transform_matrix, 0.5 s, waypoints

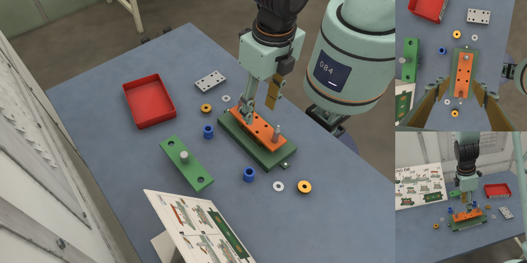R 507 27 154, 2 1 -100, -100 1 -2, 74. Base. Camera 929 376 790, -31 -50 -81, -81 59 -6
matrix: -0.010 -1.000 0.016 0.507 -1.000 0.011 0.006 0.027 -0.006 -0.015 -1.000 0.154; gripper: 0.074
base: 0.000 0.000 0.000

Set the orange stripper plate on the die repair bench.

matrix: -0.002 -1.000 0.004 0.500 -1.000 0.002 0.000 0.021 0.000 -0.004 -1.000 0.084
base: 0.000 0.000 -0.001
